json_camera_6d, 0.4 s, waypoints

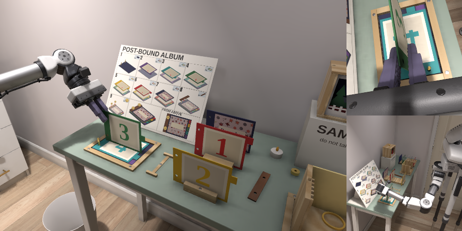R -219 4 749, 61 79 3, -50 41 -76, 12. Base. Camera 468, 1 -88 -48
{"arm": {"position": [-0.219, 0.004, 0.749], "rotation": [0.611, -0.454, -0.648, -0.500, 0.414, -0.761], "gripper": 0.012}, "base": [0.000, 0.000, 0.000]}

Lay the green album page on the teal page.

{"arm": {"position": [-0.229, 0.029, 0.769], "rotation": [0.292, -0.743, -0.602, -0.493, 0.423, -0.761], "gripper": 0.012}, "base": [0.000, 0.000, 0.000]}
